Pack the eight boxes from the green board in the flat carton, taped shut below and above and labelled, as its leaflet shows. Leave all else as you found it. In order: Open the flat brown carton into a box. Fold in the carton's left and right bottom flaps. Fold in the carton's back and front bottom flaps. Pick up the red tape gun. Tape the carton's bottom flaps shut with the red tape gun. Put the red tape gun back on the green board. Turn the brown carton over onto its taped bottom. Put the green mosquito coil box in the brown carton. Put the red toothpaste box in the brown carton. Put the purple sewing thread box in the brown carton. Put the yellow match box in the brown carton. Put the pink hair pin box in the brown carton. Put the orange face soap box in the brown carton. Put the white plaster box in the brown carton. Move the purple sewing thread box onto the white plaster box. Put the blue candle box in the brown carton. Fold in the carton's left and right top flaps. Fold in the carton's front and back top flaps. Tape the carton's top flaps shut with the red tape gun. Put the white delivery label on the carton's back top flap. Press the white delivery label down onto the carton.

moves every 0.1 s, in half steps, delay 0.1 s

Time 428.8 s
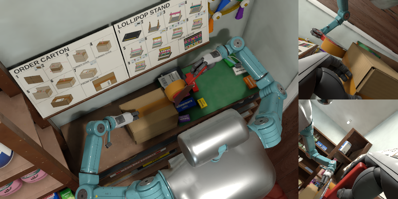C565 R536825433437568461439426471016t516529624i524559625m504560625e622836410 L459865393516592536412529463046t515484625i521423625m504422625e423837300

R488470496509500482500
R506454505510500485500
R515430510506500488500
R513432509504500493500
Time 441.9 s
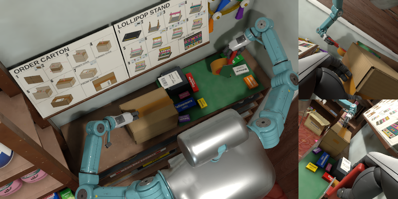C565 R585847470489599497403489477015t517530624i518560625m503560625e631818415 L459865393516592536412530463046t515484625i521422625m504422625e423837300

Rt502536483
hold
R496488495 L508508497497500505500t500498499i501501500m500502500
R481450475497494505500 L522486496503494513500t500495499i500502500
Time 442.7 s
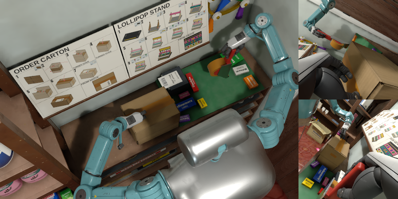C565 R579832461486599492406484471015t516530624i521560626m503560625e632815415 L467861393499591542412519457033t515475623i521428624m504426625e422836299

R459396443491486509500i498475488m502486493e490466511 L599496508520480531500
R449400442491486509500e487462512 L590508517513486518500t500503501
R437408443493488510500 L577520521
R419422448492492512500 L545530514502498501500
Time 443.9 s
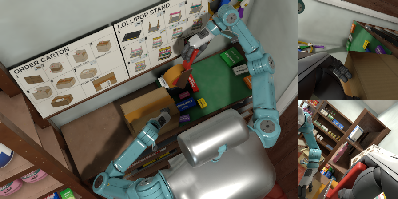C565 R528785428470592476416462462016t514530624i521560625m505561626e603801427 L493863397473580553417508446043t512483624i520426625m504425626e437851313

R387472458496500512500e423482501 Lt508497500i503497500
R385482457
R384488454497500505500 Lt509496500
R382498454t505536484 Li503497501
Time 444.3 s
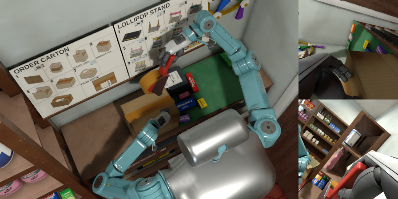C565 R500779417465590473418457462016t513530624i521560625m505561626e586797427 L492863397473580553417508446043t513483624i521425625m504425626e437851313

R382506454497500501500 Lt509496500
R384516454 L500518500t509496500
R386524455498502499500 Lt509496501
R389536457497502496500e422490463 Lt510495501i502497501
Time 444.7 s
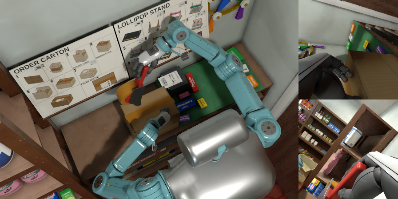C565 R475781406466590471418457463016t514530624i521560625m505561626e567793422 L492862397473580553416508446043t514483624i522425625m504425626e437851313

R394548457497502496500e430490462 Lt510495500
R402562459496500498500e446490466
R414574465496500498500e459490470 Li501497501
R444580478496502498500e482496486 Lt510495500
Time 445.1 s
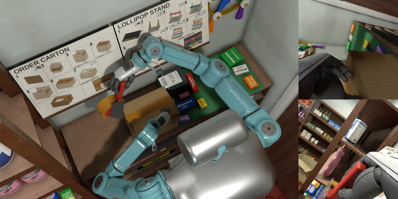C565 R454792395470590469416460463016t514530624i521560625m505561626e552791413 L492862397473580553416508446042t514482625i522425626m504425626e437851314

R474586489498502499500e503512504 Lt511495500
R494588499500500500500e516518513
R501584503500500500500e518518514 Lt511495499i501496500
R503554504e511508510
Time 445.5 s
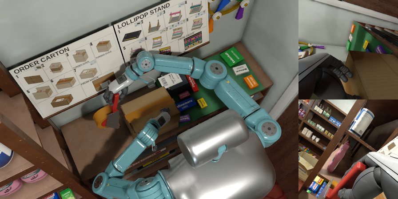C565 R448811392472591469415461464016t514530624i521560625m505561626e550792412 L492862397473580553416508446042t514483625i522426626m504425626e437851313

Lt512494499
hold
Rt506536484m500485492
Li500496500
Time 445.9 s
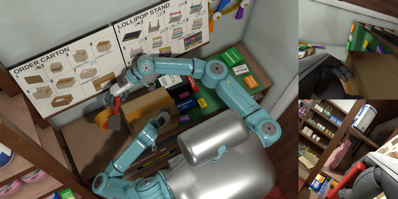C565 R448816392472591469415462464016t514530624i521560625m505561626e551793413 L492862397473580553416508446043t514482624i522425625m504425626e437851313

hold
Lt513494499
R503498504
hold
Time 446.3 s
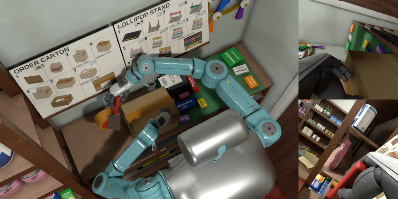C565 R448815392472591469415462464016t515530624i521560625m505561625e551793413 L492862397473580553416507446043t514482624i521424625m504425626e437851314

Li501498501
R501496503 Lt514494500
Li501499501
Lt514493499
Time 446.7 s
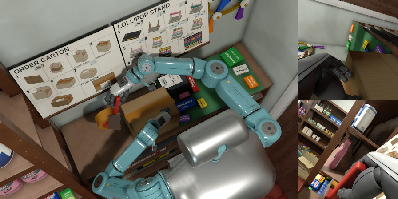C565 R448815392472591469415462464016t515530624i521560625m505561625e551793413 L492862397473580553416507446043t514482624i521424626m504425626e437851314

R511506505503498495500
R530516511508494479500
R536520514515492467500e488460487 Lt515493499
R523514512520492461500
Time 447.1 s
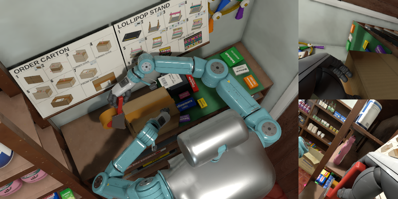C565 R451817393479593471413468461016t516529624i521560625m505561625e552791413 L492862397473580553416507446043t514482624i521424626m504425626e437851314

R509506505516494468500
R502502501509496482500t504538483m499488495 Li500500499
hold
hold
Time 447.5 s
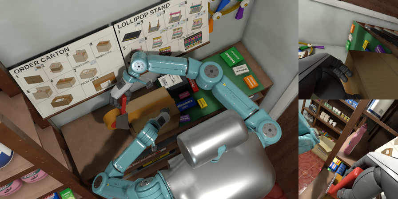C565 R454819394499598481411491455016t515529624i521559625m504560624e545785407 L492862396473580553416507446042t515480624i521423625m504425626e437851314

Li500501500
R504500505 Lt515495500i500501501
R508492506 Li500502501
R513484509
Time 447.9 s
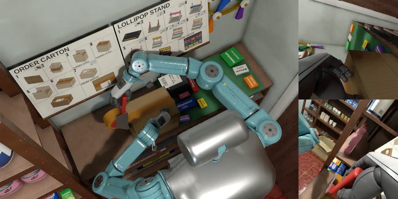C565 R455819394499598480411490455016t515529624i521559625m503560624e545785407 L492862397472580553416507446042t515481624i521424625m504425626e437851314

R524474514499500502500
R535468520495500509500 Lt515495499
R542468524494500512500 Li500501499
R543474522494500512500 Lt515496499i500502499
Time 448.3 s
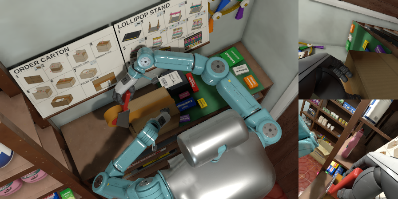C565 R459814397492597477412483456016t515529624i521559625m503560625e551784412 L492862397473580553416507446042t515481625i521424626m504425626e437851314

R543480522495500511500
R546486524496498512500e554506530
R552492526496498512500e560506528
R557496529495500511500 Le504510488
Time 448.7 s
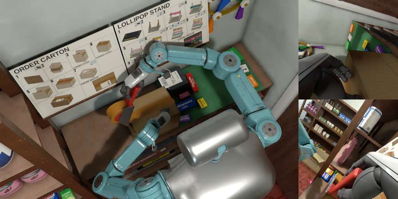C565 R467810400480594472415470456016t515529624i521560625m503561625e563787420 L492862397472580553416507446041t515481624i521426625m504425626e437851314

R561502531496500507500 Li500499500
R561508531497500505500 Lt515498499
R561512534498500504500
R562516532496498503500 Lt515499500
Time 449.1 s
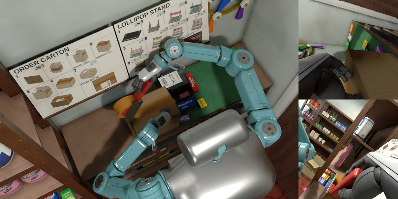C565 R479809406471590469419459458016t514529624i521559625m503561625e578792425 L492862397472580553416507446040t515480624i521425625m504425626e437852314

R562514532e555510508
R562512529499500497500 Lt515499500i500499501
R563512530502500496500
R565512531501498498500 Lt515500500
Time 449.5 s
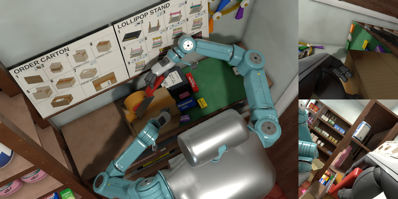C565 R492810412468589466420456459016t514529624i521559625m503561625e590796427 L493862397472580553416507446040t515480624i521425625m504425626e437851314

R570514535501498498500
R573514537500500500500e558508496 Li500499500
R576514536498500499500i499474488e560508492
R576514536498500499500e556506491 Lt515501501
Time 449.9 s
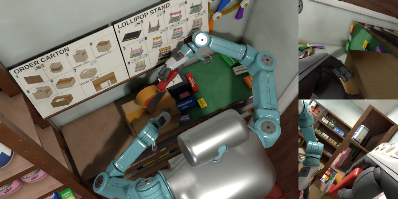C565 R506811419465587465422452459016t514529624i521559625m503561625e603800427 L493862397473580553416507446040t515480624i521425626m504425626e437851314

R574514535
R574514535501500498500
R573514537500498500500 Lt515501500
R570514535500498500500 Lt514502500
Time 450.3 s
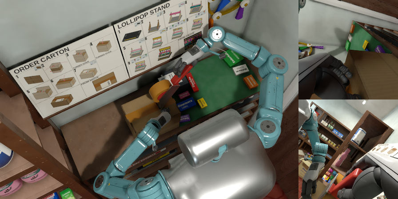C565 R521812426462585464423449460016t515529624i519559625m503560624e615802424 L493862397472580553416507446041t515480625i521424626m504425626e438851314

R545510523501500498500i500474487m501489495
hold
R501508503 Lt514502500
hold
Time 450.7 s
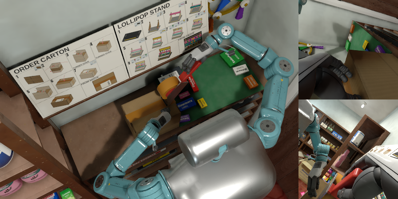C565 R529813430460584463425447461016t515529624i522559625m503561625e621804422 L493862397472580553416507446041t515481625i521424626m504425626e438851314

hold
L472504497495504493500t514505500i500498500m500498500
L445490492489508486500t513505500
Rt503537483 L419488492486514479500t510508500
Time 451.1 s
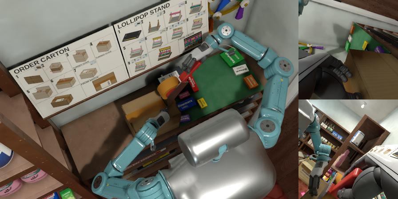C565 R529813430461584463425447461016t515529624i522559625m503561625e621804422 L492862396474581552415507447039t517478624i521424626m504424626e436850313

L407494493482520473500t504508500
L402496495482520469500t503507500
L402496499482520469500t501507501
L408504500485518472500t499506501
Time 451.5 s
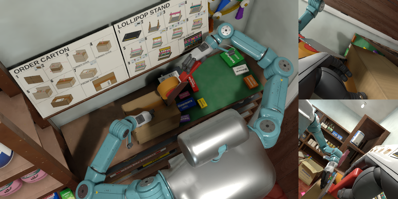C565 R529813430461584463425447461016t515529624i522559625m503561625e621804422 L473860394498591542411518458046t526484624i521422626m504423626e423837304

L420514502488516476500t496506501
L452532502492510485500t495506501
R504508502 L487536504t491498500
R521508511 L503526504t492495500
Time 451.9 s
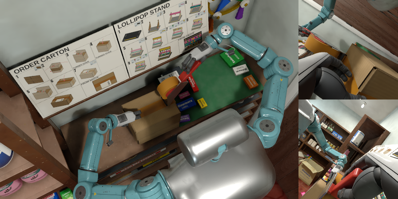C565 R529813430461584463425447461016t514529624i522559625m503561625e621804422 L461864394516593534411528465051t522489625i521422626m504423626e422834302

R539508520e519490494 Lt494495499
R538508522 L502514501i501500500
R528506516501500498500
R508502506495504511500
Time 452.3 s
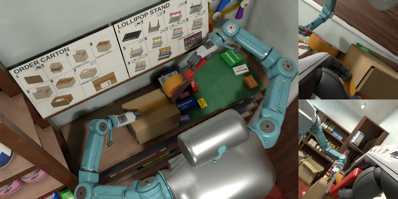C565 R535813433460584463425447460016t514529624i522559625m503561625e624803421 L462865394517592536411529465046t515484624i520423625m504423626e422836302

R496496498488508523500e514536489 Li502499501
R495494502485506526500
R499494511486502524500e493542496
R510492521493498514500e483532503 Li502499501
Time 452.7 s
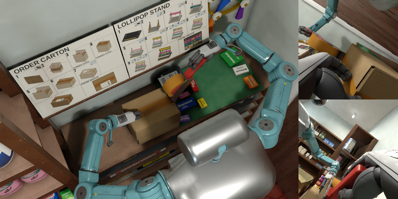C565 R535812434447573457433433469016t512530624i522559625m503562626e626809419 L462865394517592536411530465045t515484624i521423625m504423626e422835302

R519494525498496504500t507536483m501485494e481516506
R518508522501494498500e478514507
R507526517501494498500e475522505
R498532508e484522501
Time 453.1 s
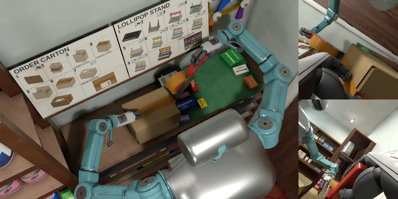C565 R538813438447572455435431467016t513530624i522560625m503562627e623814420 L462865394517592536411530465045t515484624i521423625m504423626e422836302

R493528501e492520498
R495518497493500510500e496528494 Li502498500
R498506499487502520500e497536489
R501498503489502517500
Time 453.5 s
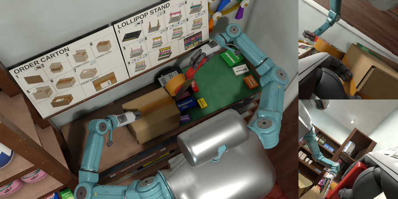C565 R537818438446570453437430467016t513530623i522560625m503562627e620819419 L461865394517592536411530465046t515484624i521423625m504423626e422836302

Li501498501
hold
R496498498497500505500
hold
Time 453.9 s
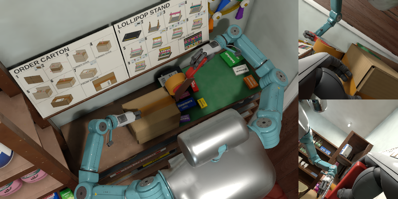C565 R537818438442566452440426471016t516529624i522560625m503560626e620822418 L461865394517592536411530465046t515484624i521423625m504423626e422835302

R497498501
R507506508491500513500e494524495 Li501497501
R528522521483500529500e485552486
R542538528479500537500e477566479
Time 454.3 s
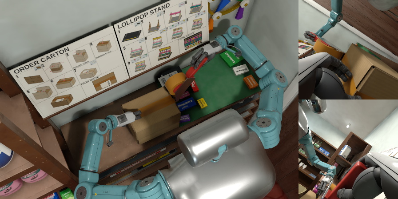C565 R539819439440562450443423473016t516529624i522559625m503559626e620823418 L461865394517592536411530465046t515484624i521423625m504423626e422835302

R545546527480498535500m502489494e469564477
R535548520485498529500e470550485 Li501497501
R520546513490498520500e476532490
R506538505e481518493
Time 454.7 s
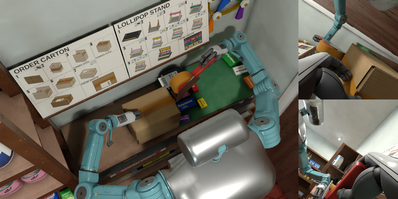C565 R547828444430545445458411481016t516528624i522559625m504559626e616834415 L462865394517592536411530465046t515484624i521423625m504423626e422836302

R496528498497500505500 Li501496501
R482506491501500498500
R464480482506498488500
R452464475510498480500
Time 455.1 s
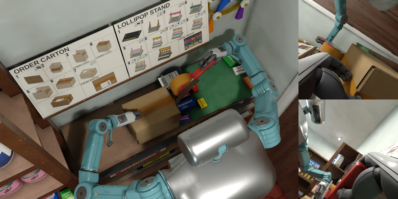C565 R547832444430545445458411481016t516528624i522559625m505559626e614836414 L462865394517592536411530465046t515484624i521423626m504423626e422835302

R449462472511500479500
R451466473512500481500
R452470475511498483500
R463472484509498482500
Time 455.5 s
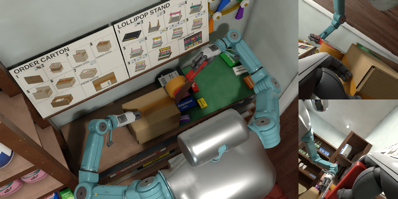C565 R537825438442565451441425471016t516528624i522559625m505559626e616832416 L462865394517592536411530465046t515484624i521423626m504423626e422835302

R485468495513498480500 Li502495500
R504452505513498480500
R516428508510498485500e498442521
R514432507505500491500
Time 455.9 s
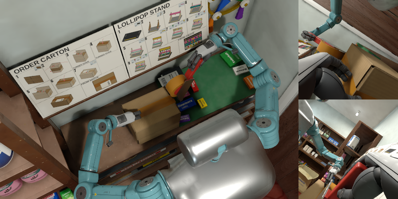C565 R535817438455579457429440463016t515529624i522559625m505560626e614824420 L461865394517592536411530465046t515484624i521422625m504423626e422836302

R507462504
hold
R501498503498500504500 Li501497501
hold
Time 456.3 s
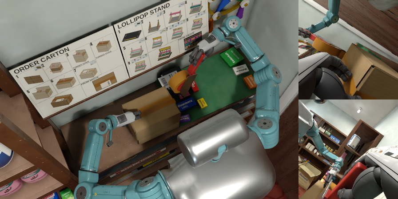C565 R536811438458581459427443462016t515529624i522559625m505560626e613817422 L461865394517592536411530465046t515484624i521422625m504423626e422835302

R507500504501500503500
R546508512511498497500
R588516520522498493500
R611518525529498492500
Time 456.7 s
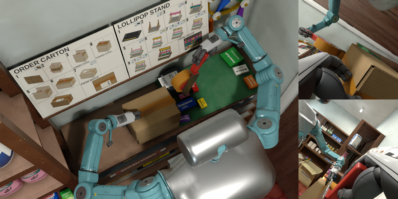C565 R542812440459583463427446459016t515529624i522559625m505560626e615817422 L461865394517592536411530465046t515484624i521422625m504423626e422835302

R613518526530498490500
R606526529529498488500e558478478
R599536535528496489500e549482478
R588552543527496491500e536490482
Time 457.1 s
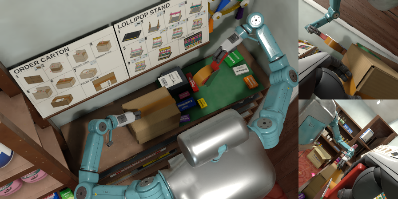C565 R566818446466592482424462448016t515529624i522559625m505561626e629813417 L461865394517592536411530465046t515484624i521422625m504423626e422835302

R576566550527498491500
R568574552525498490500t505537484i497474487m500487493
R560578549522498491500 Li501497500
R539582533516498495500
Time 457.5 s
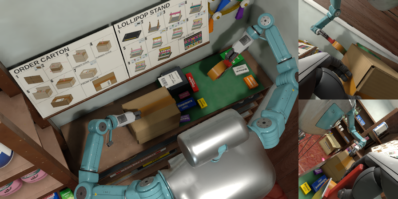C565 R582832457473596499423478440016t514529624i522559625m505561626e635813414 L461865394517592536411530465046t515484624i521423625m504423626e422835302

R519580516
R505550507
R501516503
Li501498501
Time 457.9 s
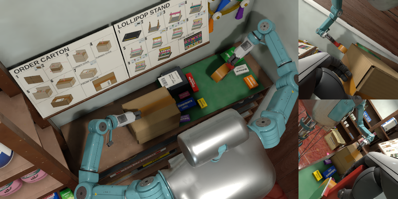C565 R586846461474597504423482439016t514529624i522559625m505561626e636817412 L461865394517592536411530465046t515484624i521422625m504423626e422836302

hold
hold
Li502498501
hold
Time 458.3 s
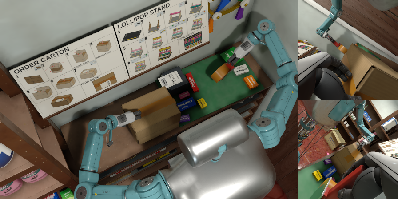C565 R586846461474597504423482439016t514529624i522559625m505561626e636817412 L462865394517592536411530465046t515484624i521423625m504423626e422836302

R498498499
Li501498501
hold
hold
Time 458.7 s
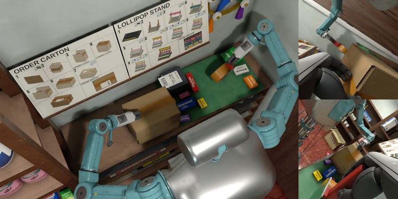C565 R586846460474597504423482439016t514529624i522559625m505561626e636817412 L461865394517592536411530465046t515484624i521423625m504423626e422835302

R499516502503500499500t506536484m500486492 Li501497501
R498532499506502496500
R506532488513504496500
R518522473519504494500
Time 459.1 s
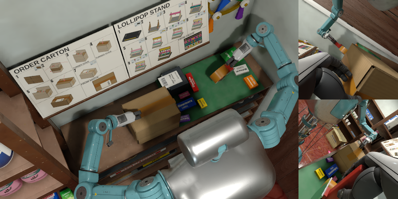C565 R586850460476597507422486439016t515529624i522559625m504560626e637818411 L461865394517592536411530465046t515484624i521423626m504423626e422835302

R533518452514500494500 L503514499498500504500
R543520437505494494500e569454443
R552530428502492496500e569428439
R557542423504494500500
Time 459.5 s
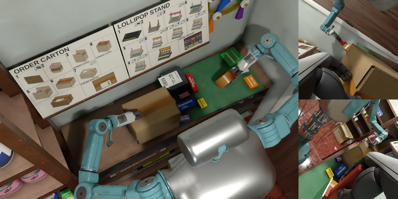C565 R592854452481597515422495438016t515529624i522559625m504560625e650813401 L461865394517592536411530465046t515484624i521423626m504423626e422835302

R557562423508494502500
R554578429508492502500
R550592442506494501500
R539602459504496500500 Li502498500
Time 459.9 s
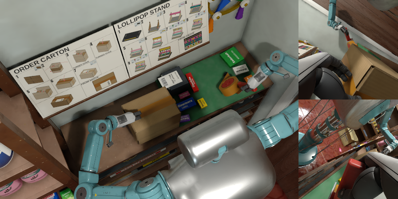C565 R605867433479596521426498433016t514529624i522559625m504561624e660790389 L461865393517592536411530465046t515484624i521422626m504423626e422836302

R519606485502496501500i498472486m501486494
R498598508
R474582538500498500500
R456564565
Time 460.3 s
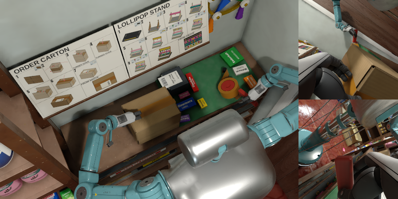C565 R607887431479595523427500431016t515529624i520560626m504560624e660795390 L462865394517592536411530465046t515484624i521423625m504423626e422836302

R445550577
R445542577m501488495 Li501498501
R449538568
R458538557e437562540 Li501498501
